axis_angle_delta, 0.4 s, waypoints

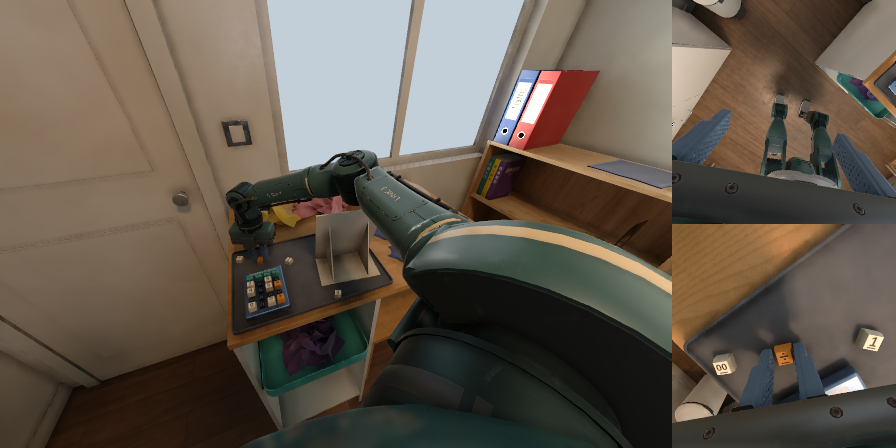R 583 -272 23, 0 0 -100, -74 -67 0, 22. L 380 170 335, 0 0 -100, 0 -100 0, 110. Base. Head -48 36. Camera 88 -65 503, 54 -60 -59, -74 -67 0

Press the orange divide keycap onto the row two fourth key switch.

right position: 0.0 0.0 1.4; gripper: 1.5
